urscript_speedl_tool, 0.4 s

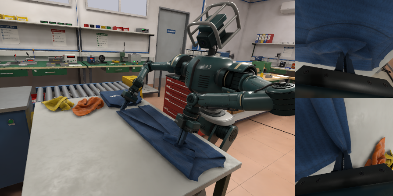R -146 449 1038, -46 85 -26, -73 -53 -44, 4. L 178 428 641, -23 97 -12, 49 0 -87, 4. Base. Camera 1274, 2 33 94, 100 -6 0

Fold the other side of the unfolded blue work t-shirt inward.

speedl(in_tool([0.001, 0.026, -0.010, 0.12, 0.00, 0.00]), a=5) # right
rq_move(242) # right
speedl(in_tool([-0.080, 0.002, -0.070, 0.00, -0.07, 0.00]), a=5) # left
rq_move(242) # left
set_base([0.000, 0.000, 0.000])
